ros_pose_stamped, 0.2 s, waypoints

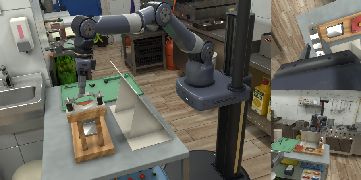R 683 235 1167, 21 0 -98, -1 -100 0, 42. Base. Camera 707 1128 1556, -22 -87 -43, -95 29 -8
pose: {position: {x: 0.6833, y: 0.2349, z: 1.1666}, orientation: {x: -0.994, y: 0.003, z: -0.106, w: 0.001}}
gripper: {position: 0.0418}
base: {forward: 0.0000, left: 0.0000, turn_left: 0.000}

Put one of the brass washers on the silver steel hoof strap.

pose: {position: {x: 0.6833, y: 0.2349, z: 1.1766}, orientation: {x: -0.994, y: 0.003, z: -0.109, w: -0.001}}
base: {forward: -0.0001, left: 0.0002, turn_left: 0.000}
